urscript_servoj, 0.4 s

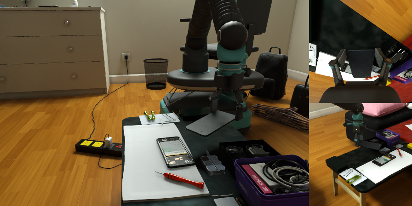R joints -80 52 71 0 56 48, 175 689 87, 0 1 -100, -53 85 1, 77. Torso joints 81. Camera 478 1311 350, -12 -94 -32, -99 13 -2
servoj([-1.4043, 0.9063, 1.2403, 0.0055, 0.9861, 0.8450])
rq_move(49)
set_torso([0.081])

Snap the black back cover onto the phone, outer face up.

servoj([-1.2909, 0.9265, 1.1988, -0.0163, 0.9750, 0.3088])
rq_move(55)
